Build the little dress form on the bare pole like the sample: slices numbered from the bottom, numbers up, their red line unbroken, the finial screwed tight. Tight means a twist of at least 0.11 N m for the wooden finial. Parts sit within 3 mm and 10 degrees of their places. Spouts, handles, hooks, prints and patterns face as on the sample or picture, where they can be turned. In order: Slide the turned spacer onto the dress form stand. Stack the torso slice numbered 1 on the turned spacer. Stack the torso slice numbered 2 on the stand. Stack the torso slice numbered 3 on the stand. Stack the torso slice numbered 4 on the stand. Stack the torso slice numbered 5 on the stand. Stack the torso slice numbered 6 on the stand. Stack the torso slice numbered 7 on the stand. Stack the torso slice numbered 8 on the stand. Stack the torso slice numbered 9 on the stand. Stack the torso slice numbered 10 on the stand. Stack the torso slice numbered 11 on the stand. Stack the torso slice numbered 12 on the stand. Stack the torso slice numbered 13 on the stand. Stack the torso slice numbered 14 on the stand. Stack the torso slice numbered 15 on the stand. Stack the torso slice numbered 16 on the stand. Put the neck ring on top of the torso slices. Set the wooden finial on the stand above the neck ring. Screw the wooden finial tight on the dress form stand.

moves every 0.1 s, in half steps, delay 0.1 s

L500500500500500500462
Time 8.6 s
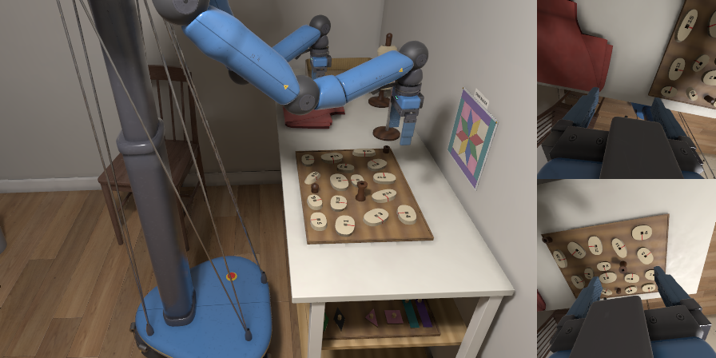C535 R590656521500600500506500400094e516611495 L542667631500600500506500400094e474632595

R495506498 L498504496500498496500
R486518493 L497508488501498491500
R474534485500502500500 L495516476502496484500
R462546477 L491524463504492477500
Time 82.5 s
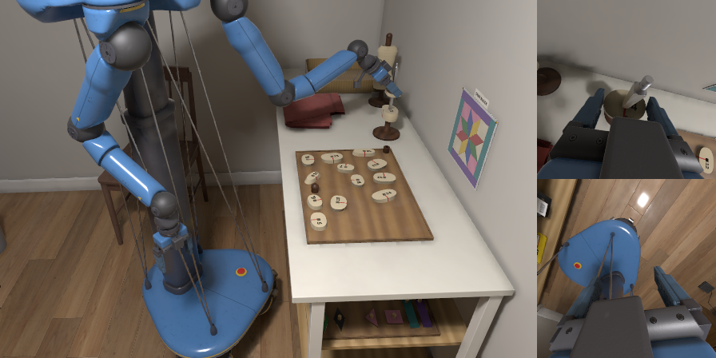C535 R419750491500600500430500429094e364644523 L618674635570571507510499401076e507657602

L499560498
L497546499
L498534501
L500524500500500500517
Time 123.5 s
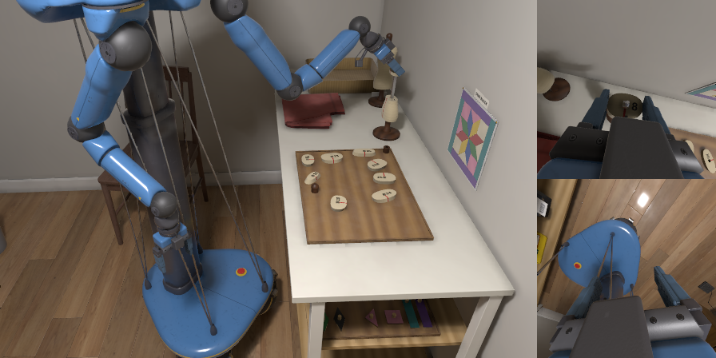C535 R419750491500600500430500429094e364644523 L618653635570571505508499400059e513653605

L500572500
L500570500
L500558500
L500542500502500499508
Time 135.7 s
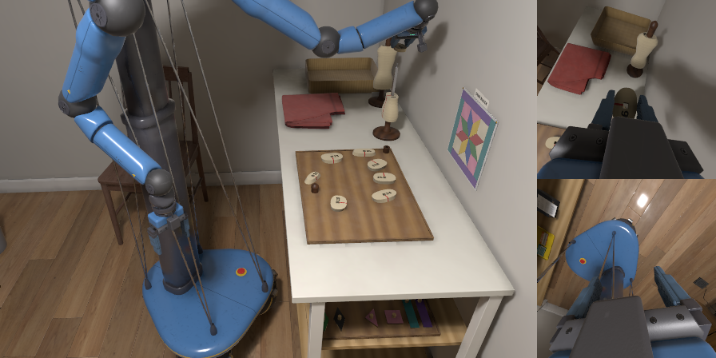C535 R419730491500600500430500429094e363624523 L615628637494571570600500509041e542609591

R500538500e500538500 L500540500e500538500
R500540500e500540500 L500540500e500540500
R500532500e498536501 L500532500e502536499
R500518500e498520501 L500516500e502520499
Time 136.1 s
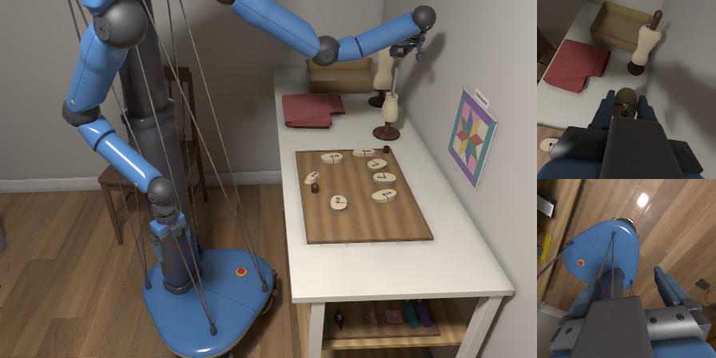C535 R419739491500600500430500429094e364631523 L615637637494571570600500509041e542616591

hold
hold
hold
hold
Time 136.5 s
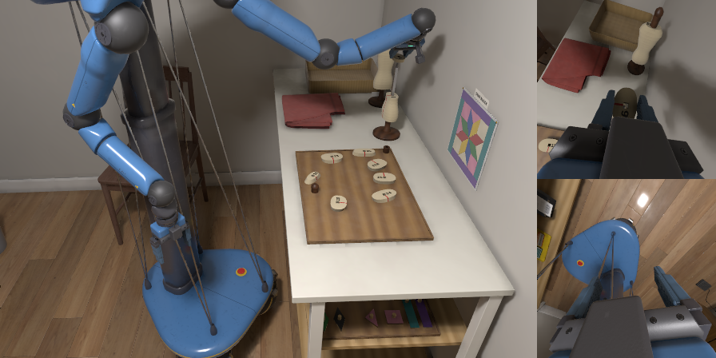C535 R419740491500600500430500429094e364634523 L615638637494571570600500509041e542619591

L498510501
L496520502
L496524502
L498524501
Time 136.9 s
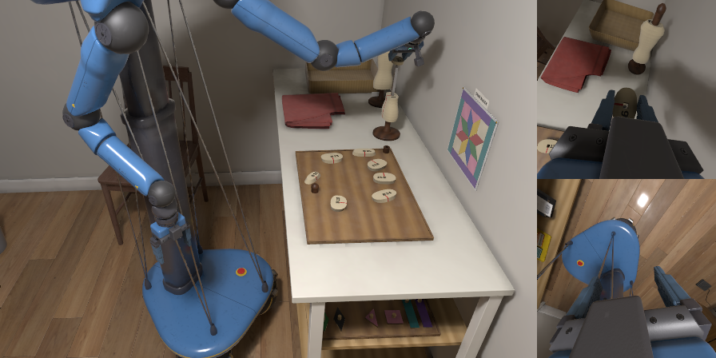C535 R419740491500600500430500429094e363634523 L615641637494571570600500509041e541620591

L500524500
L499524498500498500500
L499526498
L500534500500500500500
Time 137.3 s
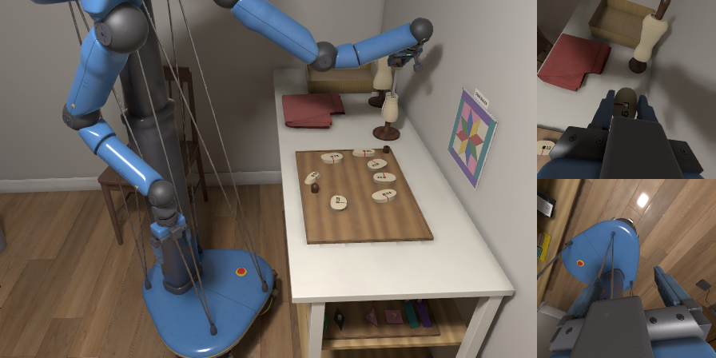C535 R419740491500600500430500429094e363634523 L615645637494571571600500510042e541621591

L500548500
L500560500500500500508
L500572500
L500576500
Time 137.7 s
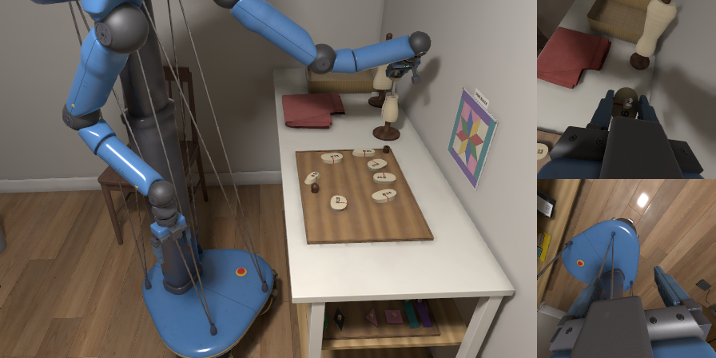C535 R419740491500600500430500429094e363634523 L615657637493570571600500509044e539623591

L500566500500500500508
L500552500
L499536498
L499522498499502498513
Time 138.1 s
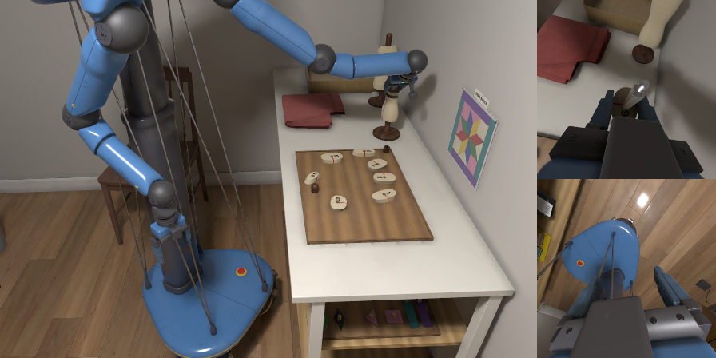C535 R419740491500600500430500429094e363634523 L615671637493570571600500510045e539623591

L500510500
hold
hold
hold
hold
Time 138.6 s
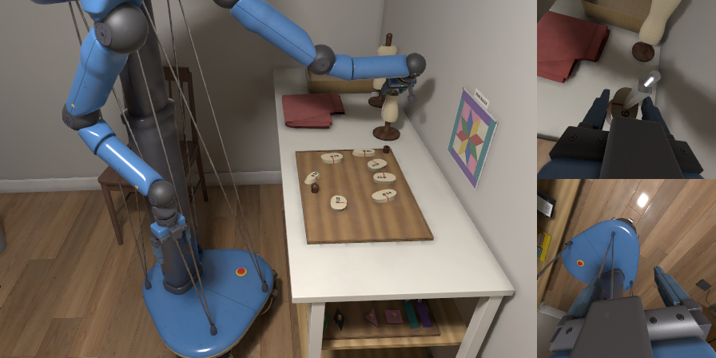C535 R419740491500600500430500429094e363634523 L615673637494570571600499509058e539623591

L499490483
L502480462
L498478442500510500500
L492480428500522500500
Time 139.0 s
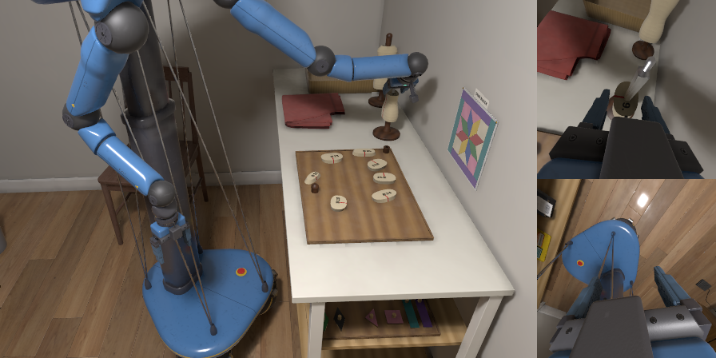C535 R419740491500600500430500429094e363634523 L615670632495571571600499508058e538624589

L482494425501538502500
L473506429501550502508
L465516435500556500500
L466520438500560500500
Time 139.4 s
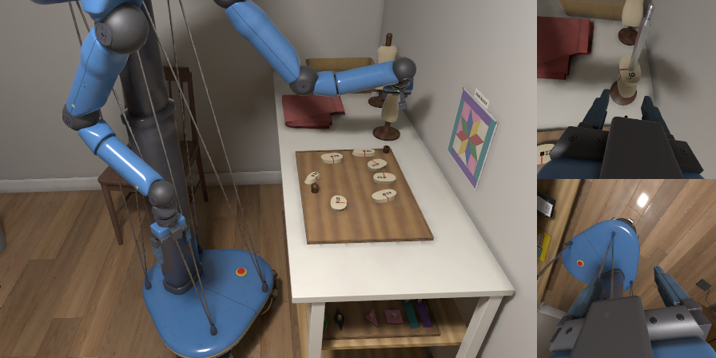C535 R419740491500600500430500429094e363634523 L610670615517571569597500476058e524638582

L467522440500560500500
L467522440500558500500
L467522440500558500500
L467522440500558500500
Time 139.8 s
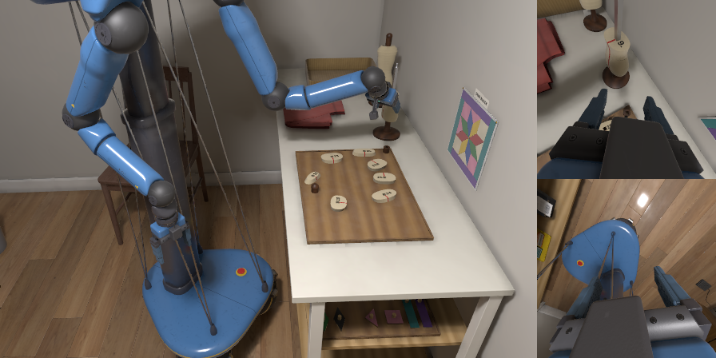C535 R419740491500600500430500429094e363634523 L603675602546571554577500436066e502651582

L466524438500558500500
L464524439500558500500
L464522439500558500500
L464522439500558500500
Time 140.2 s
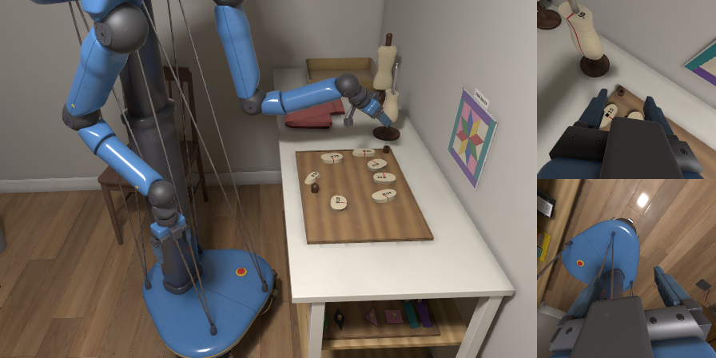C535 R419740491500600500430500429094e363634523 L595680588565571529541500409066e482656584

L464522439498558501500
L464522439498558501500
L463522437500558500500
L462524438500558500500
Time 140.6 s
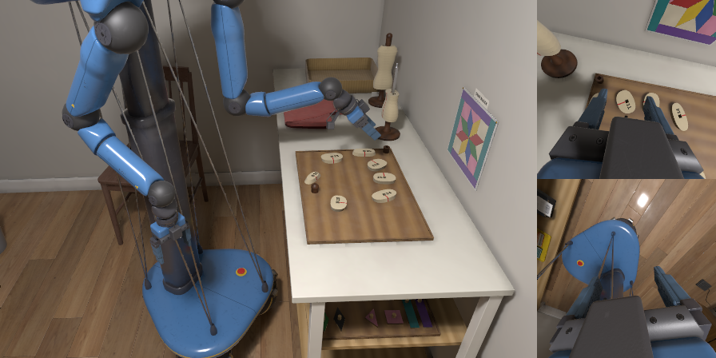C535 R419740491500600500430500429094e363634523 L587685574570571498497500400066e469657586

L462524438500560500500
L462522438500560500500
L460522439500558500500
L460522439500558500500
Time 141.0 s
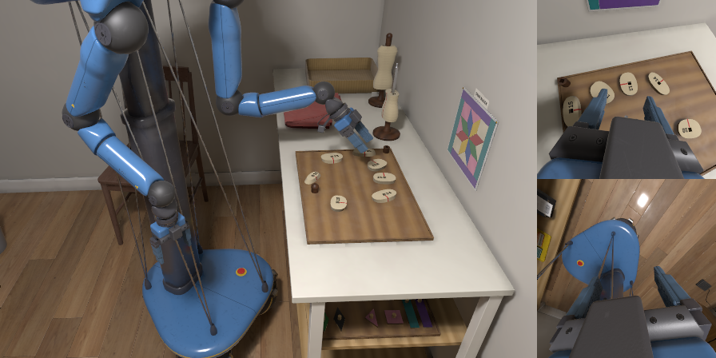C535 R419740491500600500430500429094e363634523 L578690560563571468454500411066e462657587

L460522439500560500500
L460520439500560500500
L460522439500560500500
L458522439498560501500
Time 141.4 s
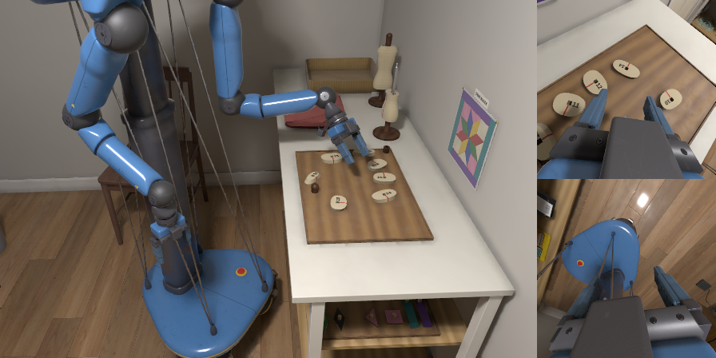C535 R419740491500600500430500429094e363634523 L569695547542571444420500440066e464657587

L459520441498558501500
L457522442500558500500
L458522444500558500500
L460520445501554502500
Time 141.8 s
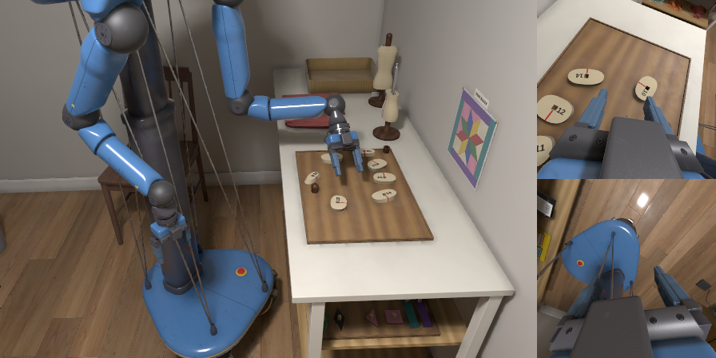C535 R419740491500600500430500429094e363634523 L559700533513570430402500481066e471657586

L466516453501548502500
L472514464500540500500
L480510473500528500500
L487506484500516500500
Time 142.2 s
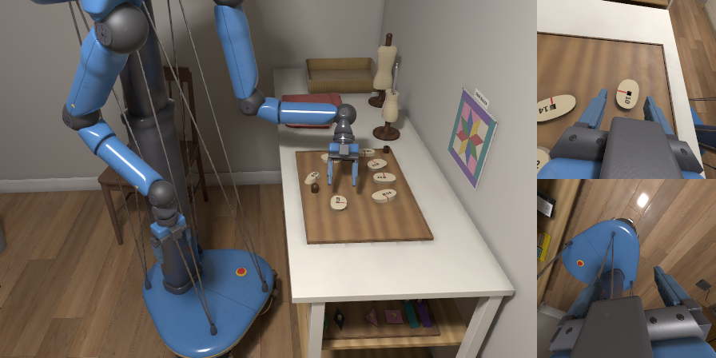C535 R419740491500600500430500429094e363634523 L552703524489571430401500515066e480656584

L493502492500508500500
hold
hold
hold
L499506492
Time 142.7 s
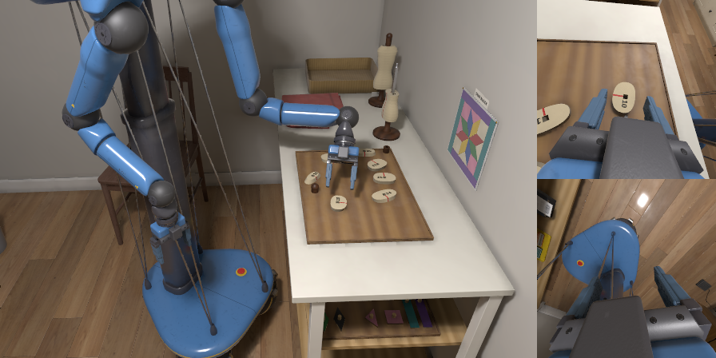C535 R419740491500600500430500429094e363634523 L551704522485571431402500521066e482656583

L498516484500500500497
L496526476
L496530474
L496532480
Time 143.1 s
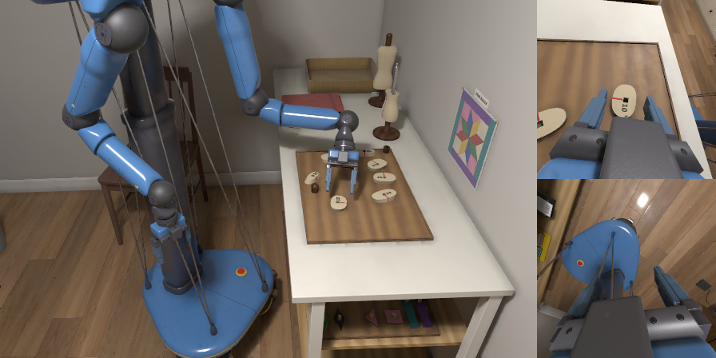C535 R419740491500600500430500429094e363634523 L550707519485571431402500521066e483656582

L498530490500500500497
L498524496
L500518500500500500497
hold
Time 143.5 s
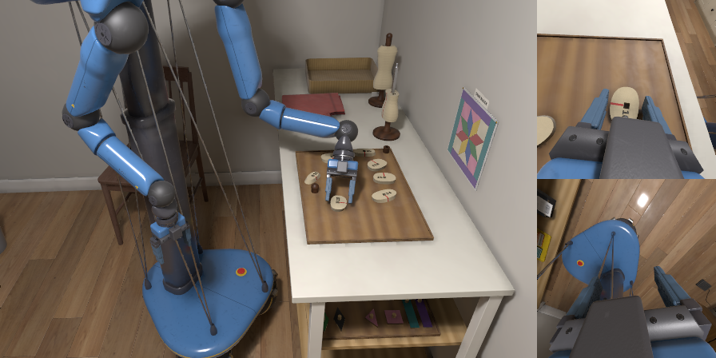C535 R419740491500600500430500429094e363634523 L550714516485571431402499521061e484655581

L500502500500498500497
hold
L500500500502500499497
hold
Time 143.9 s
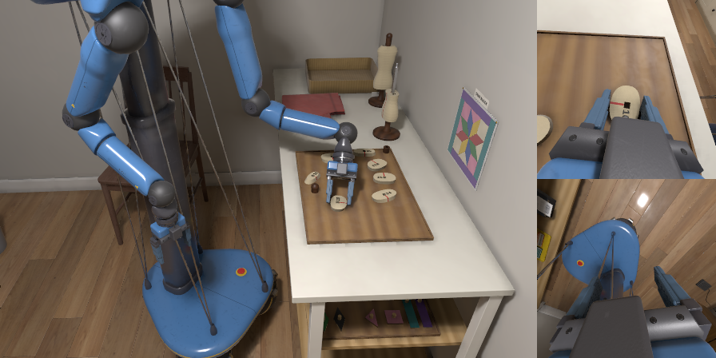C535 R419740491500600500430500429094e363634523 L550715516485570431402499520055e484655581

L500498500499500498497
hold
hold
L500482500500500500497
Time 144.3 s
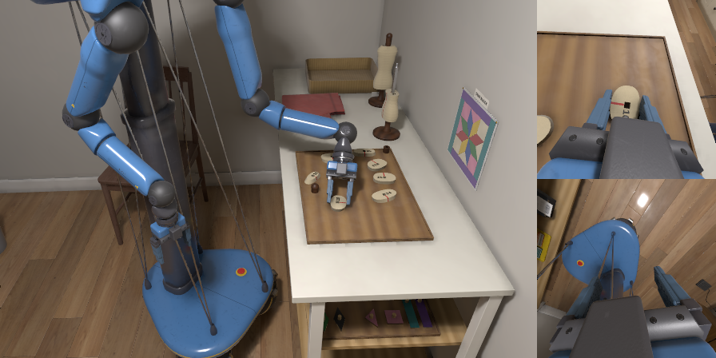C535 R419740491500600500430500429094e363634523 L550715516486571431402500521050e484656581

L504462505500496500500
L513446521500482500500
L524440538501464502497
L532442552500452500500
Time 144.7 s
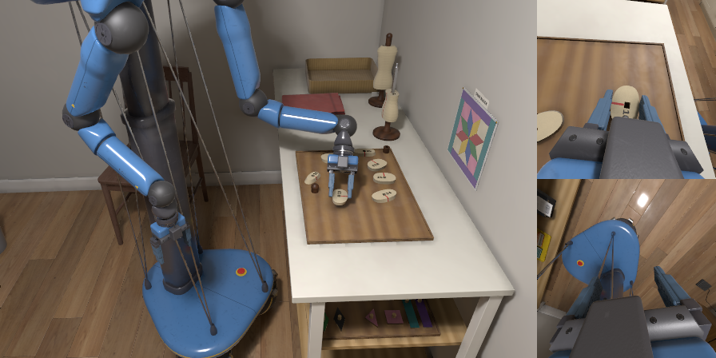C535 R419740491500600500430500429094e363634523 L551708518490571430401500514048e481656583

L535448559500446500500
L538454562498442501500
L540458561500440500497
L538460562500442500500
